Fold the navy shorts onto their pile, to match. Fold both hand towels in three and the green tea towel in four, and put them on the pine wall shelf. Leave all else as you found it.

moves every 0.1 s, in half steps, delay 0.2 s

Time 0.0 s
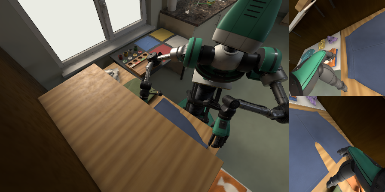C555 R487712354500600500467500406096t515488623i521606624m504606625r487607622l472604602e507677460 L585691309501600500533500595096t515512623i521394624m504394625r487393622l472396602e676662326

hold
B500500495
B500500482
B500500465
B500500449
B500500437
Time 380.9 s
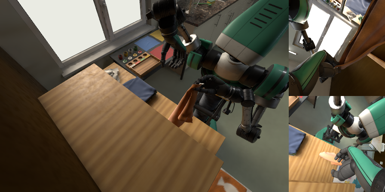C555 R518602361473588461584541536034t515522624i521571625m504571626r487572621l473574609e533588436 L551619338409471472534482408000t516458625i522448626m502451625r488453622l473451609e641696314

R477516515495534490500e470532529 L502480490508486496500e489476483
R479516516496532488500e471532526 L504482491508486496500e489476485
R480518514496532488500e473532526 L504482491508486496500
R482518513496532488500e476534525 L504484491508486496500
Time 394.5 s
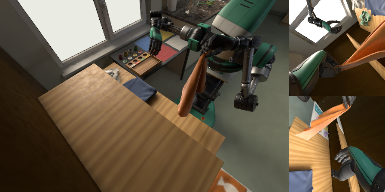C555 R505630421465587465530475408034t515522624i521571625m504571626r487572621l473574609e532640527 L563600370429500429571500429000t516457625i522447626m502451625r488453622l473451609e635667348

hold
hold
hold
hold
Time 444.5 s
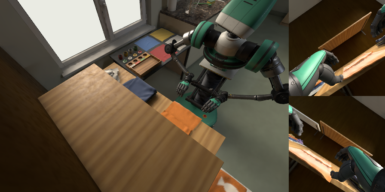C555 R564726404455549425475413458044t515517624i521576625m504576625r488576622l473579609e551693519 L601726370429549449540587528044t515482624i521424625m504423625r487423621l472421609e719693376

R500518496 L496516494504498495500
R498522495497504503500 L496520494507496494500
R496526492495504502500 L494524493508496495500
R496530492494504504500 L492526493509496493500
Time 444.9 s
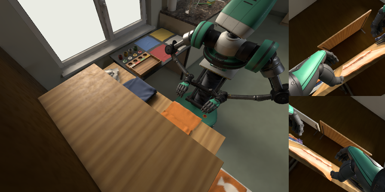C555 R563729404453547425475412460044t515517624i521576625m504576625r488576622l473579609e552695518 L600729369432553450542585532052t515487624i521420625m504420625r487419621l472418609e718694377

R496532492494504504500 L489528489509496493500
R496532492494504504500 L490528488510496491500
R495534490494502504500 L488528487510498491500
R495534490493500506500 L488526487509500493500
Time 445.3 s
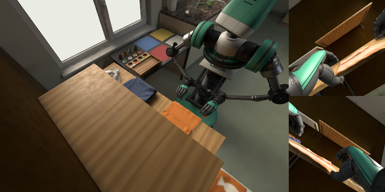C555 R562735402450542425476409465044t515517624i521576625m504576625r488576622l473579609e555700514 L598735367436560451546580538052t515487624i521420625m504420625r487419621l472418609e716696378

R493526491495500507500 L485520484509500493500
R491516490495500507500 L485514484507500492500
R489508485496500505500 L482506480506500496500
R485504484497500503500 L480504480503500497500
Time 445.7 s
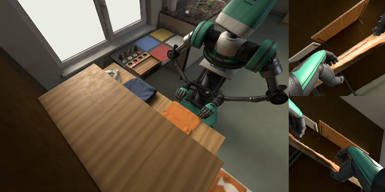C555 R561741400448537423481407468044t515517624i521576625m504576625r488576622l473579609e557703510 L595740364439566455550575543052t515487624i521420625m504420625r487419621l472418609e714697377

R485500484497500501500 L481500478503500497500
R485500484497500501500 L484500481
R488500487 L487498484503500499500
R491500490 L491500490
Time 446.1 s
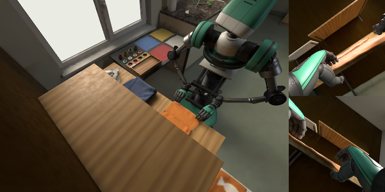C555 R558741396448534422482406471044t515517624i521576625m504576625r488576622l473579609e557704508 L591741360441568457551573545052t515487624i521420625m504420625r487419621l472418609e712698376

hold
L498500499
hold
L500498500
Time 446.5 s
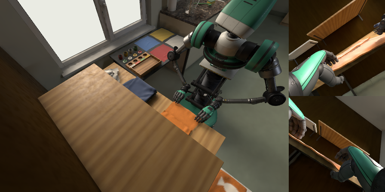C555 R557741395447534422482406471044t515517624i521576625m504576625r488576622l473579609e557704507 L590741359441568457551573545052t515487624i521420625m504420625r487419621l472418609e711699376

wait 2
R498500499 L500500500
R495504496499500502500 L499504497
R491508490 L495506496501498498500
R490512488 L495508496
R489510489500502500500 L495506496
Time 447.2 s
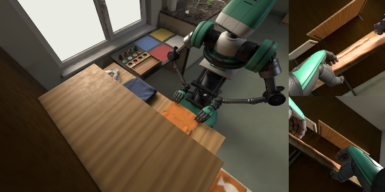C555 R556742394447533422483406471044t515517624i521576625m504576625r488576622l473579609e557704506 L590742358441569457552572546052t515487624i521420625m504420625r487419621l472418609e710699376

R494506493
hold
R500500500 L500500500
hold
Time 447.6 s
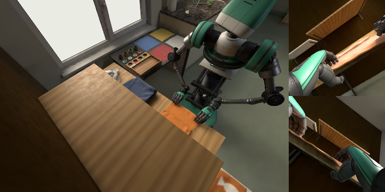C555 R554744392446533422483406471044t515517624i521576625m504576625r488576622l473579609e558705504 L589742358442569457552572546052t515487624i521420625m504420625r487419621l472418609e709700377

hold
L500502500
R500502500
L500504500
R500502500 L500504500
R500502500 L500504500
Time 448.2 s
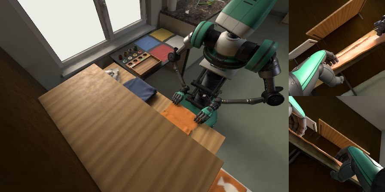C555 R554744393447534422483406471044t515517624i521576625m504576625r488576622l473579609e558705504 L589743358442569457552572546052t515487624i521420625m504419625r487419621l472418609e709700377

L502504501
R502502501 L505504504m500501500
R503502503 L508504507
R503504503 L509502510i500501500
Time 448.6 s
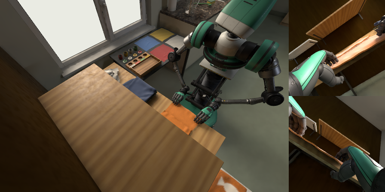C555 R555744393447533422483406471044t515517624i521576625m504576625r488576622l473579609e558705504 L590743358442569457551572546054t515487624i521419625m504418625r487419621l472418609e709700377

R503504503 L510502512i500502500
R503504503 L510502512m500504499
R503502503 L511502511
R503502503 L511502511
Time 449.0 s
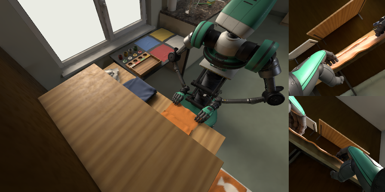C555 R555745393446533422483406471045t515517624i521577625m504577626r488577622l473579609e559705504 L591743360442569457551572546054t515487624i521419625m504418625r487419621l472418609e711700378

R503502503 L510504512i500503500m500504500
R503502503i500498500m501498499 L510502512
R503500503 L509502510
R503500503 L506504507m500505500
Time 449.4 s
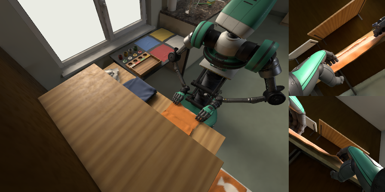C555 R556745394446533422483406471045t515517624i521578625m504578626r488577622l473579609e559705504 L593743362442569457551572546054t515487624i521419625m504418625r487419621l472418609e712699378

Ri499497500 L503504503
R500502500m500498500 Li500503500
R500502500m500497500 Lm500505499
hold
Lm500506499
